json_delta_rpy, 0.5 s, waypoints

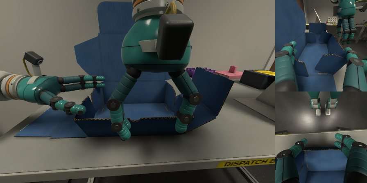R 333 -26 942, -15 -1 -99, -5 100 0, 74, tips 0 -46 146, 12 45 146, -12 44 147. L 437 114 952, 4 -99 -10, -100 -4 -1, 126, tips 0 74 146, 12 -73 146, -12 -75 146. Base. Head 0 25. Camera 198 0 1065, 91 0 -42, 0 -100 0

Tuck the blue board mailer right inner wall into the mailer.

{"right": {"position": {"x": 26.8, "y": 1.6, "z": -23.2}, "rotation": {"roll": 0.0, "pitch": 1.2, "yaw": -0.1}, "grip": 0.59, "thumb": {"thumb_x": 0.0, "thumb_y": -0.5, "thumb_z": -0.1}, "index": {"index_x": 0.0, "index_y": -0.2, "index_z": 0.0}, "middle": {"middle_x": 0.0, "middle_y": 0.2, "middle_z": 0.0}}, "left": {"position": {"x": 1.2, "y": 0.9, "z": -11.4}, "rotation": {"roll": -0.4, "pitch": 2.5, "yaw": 0.0}, "thumb": {"thumb_x": 0.0, "thumb_y": 0.6, "thumb_z": 0.1}, "index": {"index_x": 0.0, "index_y": -0.3, "index_z": 0.1}, "middle": {"middle_x": 0.0, "middle_y": -1.3, "middle_z": -1.1}}, "head": {"pan": -0.1, "tilt": 0.0}}
